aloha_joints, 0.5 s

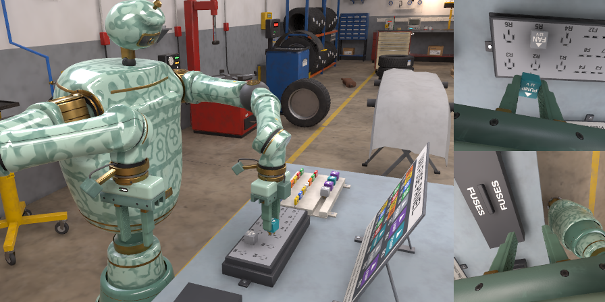R joints 111 84 -97 124 -124 118 -92, 355 -383 222, -1 0 -100, -100 -7 1, 40. L joints 96 -7 -102 59 126 -96 86, 507 -70 128, 0 1 -100, 16 99 1, 27. Torso joints 358. Base. Camera 819 -911 618, -43 84 -32, 90 45 -3
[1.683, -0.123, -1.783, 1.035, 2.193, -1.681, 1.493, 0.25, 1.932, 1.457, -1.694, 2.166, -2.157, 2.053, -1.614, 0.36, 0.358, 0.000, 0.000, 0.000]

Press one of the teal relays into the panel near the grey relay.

[1.593, -0.284, -1.821, 0.816, 2.141, -1.618, 1.592, 0.00, 1.932, 1.458, -1.694, 2.167, -2.156, 2.052, -1.614, 0.36, 0.358, 0.000, 0.000, 0.000]
